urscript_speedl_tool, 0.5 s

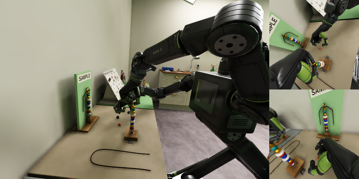R -41 332 652, 11 64 -76, -99 0 -14, 25, tips 16 19 107, 16 75 108, 6 44 74, -10 40 66, -22 39 60. L 8 234 551, 21 96 -19, 72 -28 -63, 0, tips 18 -36 107, 18 -58 108, 6 -43 74, -10 -40 66, -22 -39 59. Base. Camera 408, 2 26 96, 100 -6 0

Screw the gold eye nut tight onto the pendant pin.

speedl(in_tool([0.000, 0.000, 0.000, 0.00, 0.00, 0.00]), a=5) # right
rq_move(189) # right
set_thumb([0.000, 0.000, 0.000]) # right
set_index([0.000, 0.000, 0.000]) # right
set_middle([0.000, 0.000, 0.000]) # right
set_ring([0.000, 0.000, 0.000]) # right
set_little([0.000, 0.000, 0.000]) # right
speedl(in_tool([0.000, -0.002, 0.004, 0.00, -0.07, 0.23]), a=5) # left
rq_move(254) # left
set_thumb([0.000, -0.004, -0.003]) # left
set_index([0.002, 0.012, -0.002]) # left
set_middle([0.000, 0.000, 0.000]) # left
set_ring([0.000, 0.000, 0.000]) # left
set_little([0.000, 0.000, 0.000]) # left
set_base([0.000, 0.000, 0.000])
